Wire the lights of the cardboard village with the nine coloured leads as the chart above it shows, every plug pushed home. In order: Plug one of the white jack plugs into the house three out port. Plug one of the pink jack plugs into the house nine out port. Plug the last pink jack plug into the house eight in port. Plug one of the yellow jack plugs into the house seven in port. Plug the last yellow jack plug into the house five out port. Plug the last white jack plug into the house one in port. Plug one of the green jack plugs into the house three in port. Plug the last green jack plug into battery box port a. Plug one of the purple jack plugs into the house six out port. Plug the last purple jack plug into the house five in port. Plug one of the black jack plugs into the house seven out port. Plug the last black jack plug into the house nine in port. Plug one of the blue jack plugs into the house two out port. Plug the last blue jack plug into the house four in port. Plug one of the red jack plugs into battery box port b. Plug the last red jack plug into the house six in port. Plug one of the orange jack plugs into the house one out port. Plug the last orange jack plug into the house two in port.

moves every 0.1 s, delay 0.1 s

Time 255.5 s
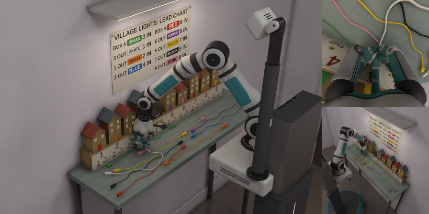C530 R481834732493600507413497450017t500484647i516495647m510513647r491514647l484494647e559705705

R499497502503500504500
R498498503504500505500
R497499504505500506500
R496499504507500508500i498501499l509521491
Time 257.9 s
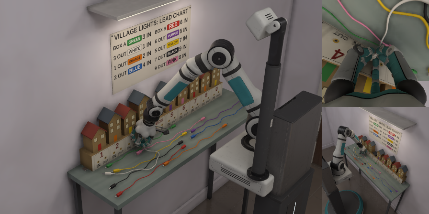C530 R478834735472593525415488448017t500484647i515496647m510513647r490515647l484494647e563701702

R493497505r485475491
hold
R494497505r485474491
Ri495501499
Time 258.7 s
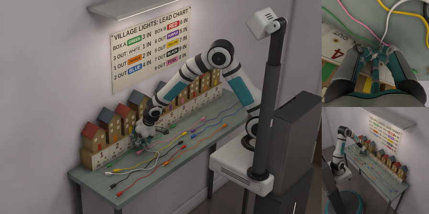C530 R478834734472593525415488449018t500483647i515495646m510514647r490514647l484494647e563701702

R507498494t500490500i512496500m506509500r477486491l489524492
R507497494t500489500i518494500m507510500r479490490l489521491
R506495495t500491500i513496501m506508500r480489490l490519491
R506493495t500494500i507498501r487490492l494516492
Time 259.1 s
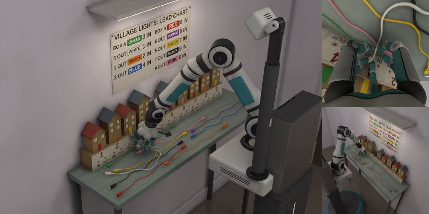C530 R481835732472593525415488449045t500471647i527490645m517523646r472520645l466498646e564700700

R507489497r498497497l499509496
R508485499r508503502l504494503
R510481503i500501500r515508504l505490504
R511481505r514508504l504489504
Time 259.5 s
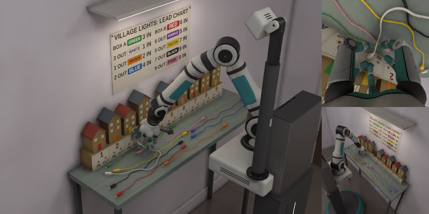C530 R483829731471592526415488448053t500467647i532489646m520527647r469519643l463503644e569698699

R508487504r507505503l503491502
Rr504503501l503493501
hold
hold
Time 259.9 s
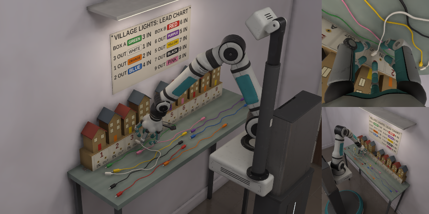C530 R485825732471592526415488448051t500466647i532490646m520527647r480526646l467491647e574695698

R502498500499500499500t500498500i502499500m501502500r499502500l499499500
R503498499498500498500t500494500i505498500m503505500r497505500l495498500
R502499499498500497500t500491500i508497500m505507500r495507500l492497500
R502499499497499497500t500490500i510497500m506509500r493509500l490496500
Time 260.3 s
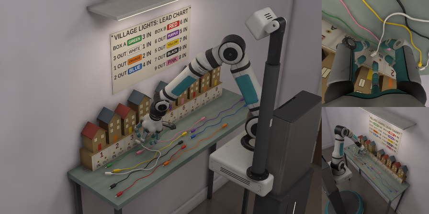C530 R486825732473593524415489449057t500463647i535489646m521530647r479530646l465489647e574695699

R503499499497499497500t500489500i511496500m507509500r493509500l489496500
R503499499497500497500t500489500i511496500m507510500r493510500l489496500
R503499498497500497500t500489500i512496500m507510500r493510500l489496500
R502499498497500497500t500489500i512496500m507510500r493510500l489496500
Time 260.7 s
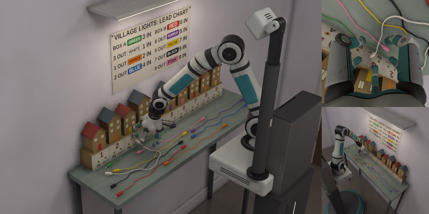C530 R487825731477595520415490449084t500449647i547484646m529540647r471540646l453485647e573696699

R503499499497500497500t500489500i512497500m507510500r493510500l488496500
R503499499498499497500t500489500i511497500m507509500r493509500l488497500
R503498499498499497500t500490500i510497500m507509500r494508500l489497500
R502498498497500497500r496506500
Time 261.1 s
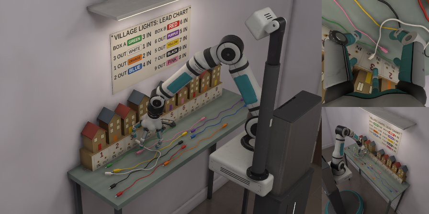C530 R487825730482597516415493448112t500435647i561480647m537552647r462552647l439480647e572696700

R503499499497500497500
R503499499497500497500
R503499499497500497500
R503499499498500497500
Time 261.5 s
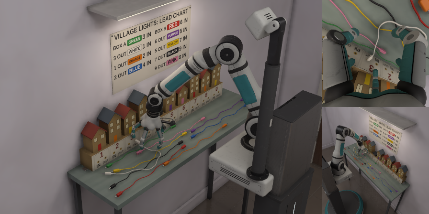C530 R488825729486598512414494449123t500431647i566479647m541556647r460556647l434479647e571697701

R503499499498500497500
R503499498497500497500
R503499499497499497500
R503499499497499497500
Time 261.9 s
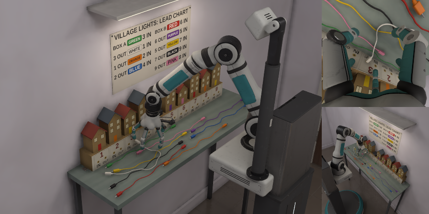C530 R489825729491599508414496449123t500431647i566479647m541556647r460556647l434479647e570697701

R503499499497500497500
R503499498497500497500
R502499499498500497500
R502499499498500497500
